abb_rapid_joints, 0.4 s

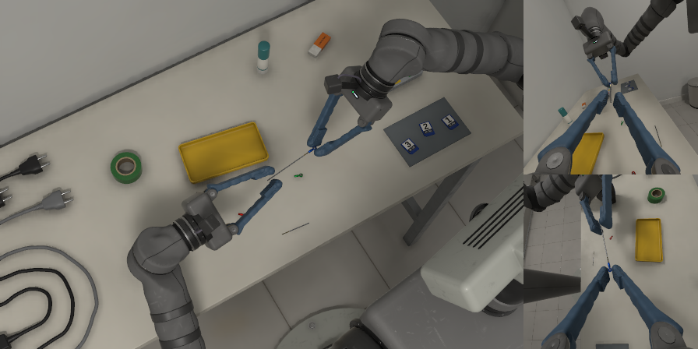R joints 53 43 -48 126 -123 99 -44, 410 -55 150, 0 59 -81, 100 -6 -4, 6. L joints 6 24 -7 114 -97 89 -121, 410 60 150, 0 -100 -1, -86 0 -52, 12. Camera 38 414 1388, 29 -26 -92, -59 -80 4
T_ROB_R: MoveAbsJ [52.6,42.8,-47.7,126.3,-123.3,99.3,-44.5], vmax, fine, tool0;
T_ROB_R: g_MoveTo 6.4;
T_ROB_L: MoveAbsJ [6.1,23.9,-6.6,114.3,-96.9,89.2,-121.1], vmax, fine, tool0;
T_ROB_L: g_MoveTo 12.0;

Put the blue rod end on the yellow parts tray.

T_ROB_R: g_MoveTo 0.0;
T_ROB_L: MoveAbsJ [5.9,21.8,-5.0,114.3,-99.6,92.1,-62.0], vmax, fine, tool0;
